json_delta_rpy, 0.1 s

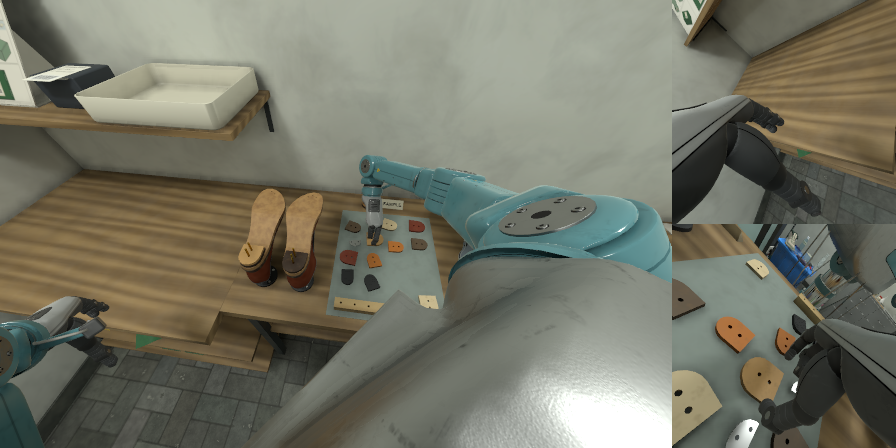R 372 -460 32, 0 0 -100, -69 72 0, 41, tips 15 8 118, 15 85 119, 6 44 74. L 482 184 187, 0 0 -100, -100 0 0, 96, tips 15 12 123, 21 -106 124, 4 -106 125. Base. Head -42 49. Camera 109 -52 628, 48 -44 -76, -67 -74 0

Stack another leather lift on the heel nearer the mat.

{"right": {"position": {"x": -0.2, "y": 0.0, "z": -4.9}}}
